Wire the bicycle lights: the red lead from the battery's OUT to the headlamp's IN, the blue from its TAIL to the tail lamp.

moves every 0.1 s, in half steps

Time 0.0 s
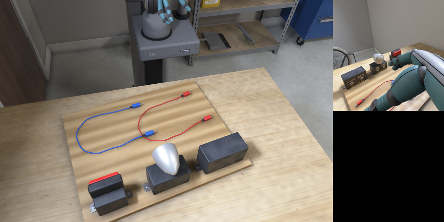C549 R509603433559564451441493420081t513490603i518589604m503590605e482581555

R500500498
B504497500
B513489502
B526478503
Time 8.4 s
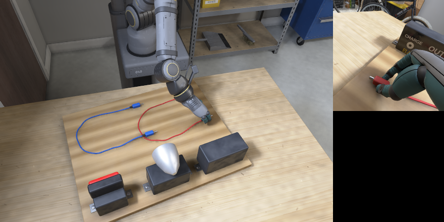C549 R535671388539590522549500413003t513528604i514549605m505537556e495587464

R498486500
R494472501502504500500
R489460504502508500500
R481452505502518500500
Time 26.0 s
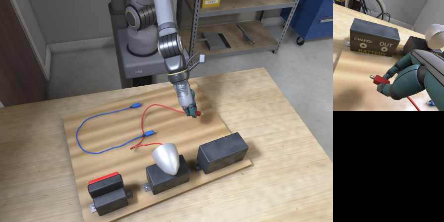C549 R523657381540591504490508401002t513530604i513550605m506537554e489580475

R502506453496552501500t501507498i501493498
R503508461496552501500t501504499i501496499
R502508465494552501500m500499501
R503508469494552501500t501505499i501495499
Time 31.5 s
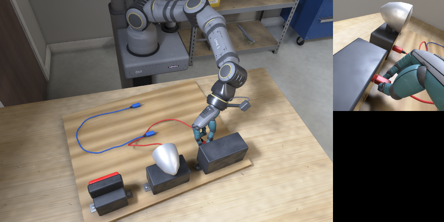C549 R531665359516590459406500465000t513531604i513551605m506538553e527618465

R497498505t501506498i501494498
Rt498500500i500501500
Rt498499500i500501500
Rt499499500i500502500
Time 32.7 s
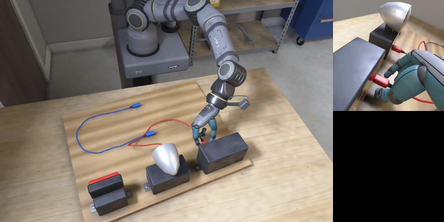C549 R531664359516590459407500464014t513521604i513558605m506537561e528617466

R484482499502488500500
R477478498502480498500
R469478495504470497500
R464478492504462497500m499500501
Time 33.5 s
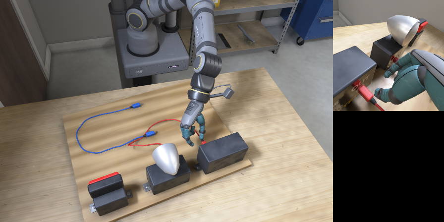C549 R523659358530590469424504436014t513521604i513558605m505537562e519602468

R467488496503450495500
R467488496503450495500
R469488497501450494500
R469488499501450494500
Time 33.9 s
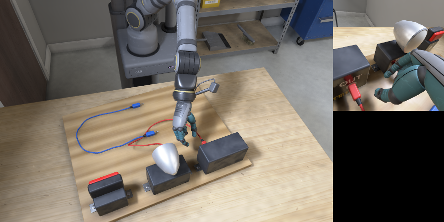C549 R518658358539590480443507418014t513521604i513558605m505537562e507592465

R467488500501448494500
R468488502503448495500
R466488502503448495500
R464488502503448493500
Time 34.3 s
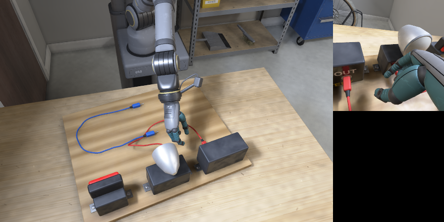C549 R514656359545589493467509406014t513521604i513558605m505537562e492587461

R458490503503450493500
R450494507503450493500
R441498510501450492500
R434504516501448492500
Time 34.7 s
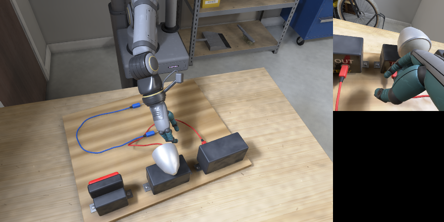C549 R507655360548587507494511401014t513521604i513558605m505537562e482587457

R421508522500448490500
R411512526501450492500
R406516529499454492500e448522473
R408518529499458492500
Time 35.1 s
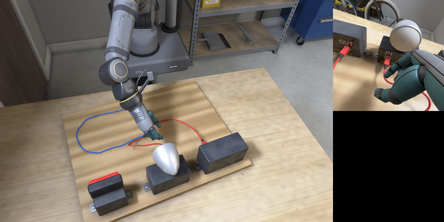C549 R494657364549585520521511403014t513521604i513558605m505537562e472590453

R417518525499464494500
R430516518499470496500
R449512511500478498500
R467508506502486498500
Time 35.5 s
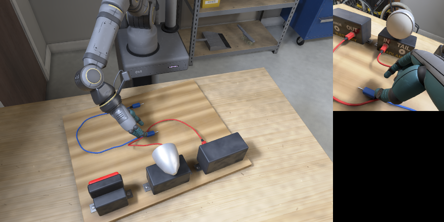C549 R482660368547584528538510408014t513521604i513558605m505537562e467594450

R482504503
hold
R498500500500498500500
hold
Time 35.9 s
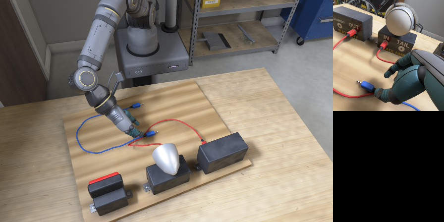C549 R480660368546583530541510409014t513521604i513558605m505537562e465595448

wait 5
R500500500
hold
hold
R507504503t500501500i500499500
R515508505500502500500t500504499i500497499m500500499
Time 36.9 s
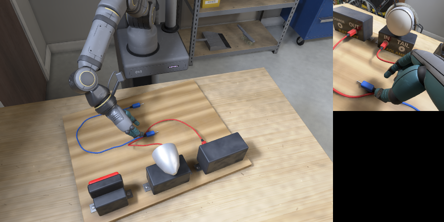C549 R480660368546584530541510409014t513521604i513558605m505537562e465595448

R526516512t500501500i499499500m501500500
R533526514500504502500t500501500i500499500
R533536514500504502500t500505499i500495499m500500499
R528542511500504502500t500500501i500499500m499500500
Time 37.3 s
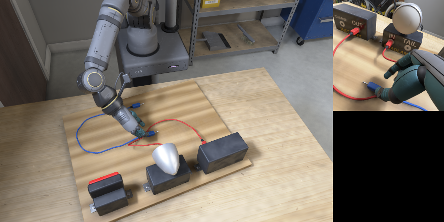C549 R485664370546584529539510409011t513523604i513556605m506537562e467594450

R520540509t500501500i500499500
R511536506t501505499i501496499m500500499
R505528503t500501500i500501500m500500501
R502518502t500504499i500497499m501500500
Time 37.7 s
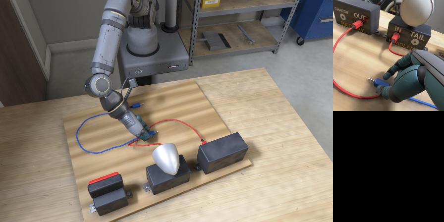C549 R487670371546584529539510408006t513527604i514553604m505536561e467594449

R500510500t500497501i499502501m500500501
R500506500t500501500i500500501
Rt501505499i501496499m500500498
Rt500498501i500501501m500500501
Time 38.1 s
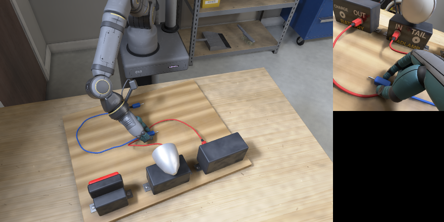C549 R487671371546584529538510408006t513527604i513554605m505536562e467594449

Rt500502501i500497501m500500501
Rt499499500i499502500m500500501
Rt500507498i500495498m500500499
Rt501513496i501489496m500500497
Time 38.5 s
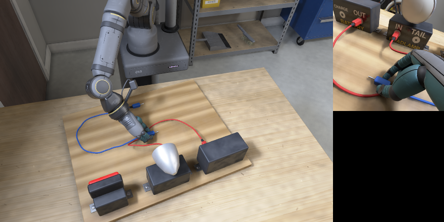C549 R487671371546584529538510408004t513528604i513552605m505536562e467595449

Rt501513496i501488496
Rt501508498i501493498m500500497
Rt500509498i501492498m500500497
Rt501510497i502490497
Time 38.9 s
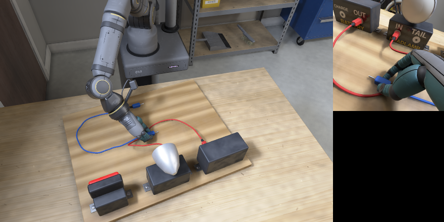C549 R487671371546584529538510408001t513530604i513551604m505537559e467595449

Rt501512496m500500497
Ri502489496
Rt501509497i501491497m500500497
R500496500t501511496i501489496
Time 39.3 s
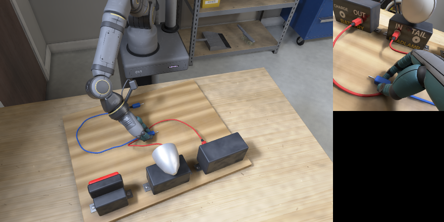C549 R487671371546584529538510408001t513530604i514551605m505537556e467595449

R500488498500502500500m500500498
R498476498500506500500t501509497i501491497m500501498
R495462495500514500500t501505499i501495499
R493458493500522500500t500504499i500496499m500501500
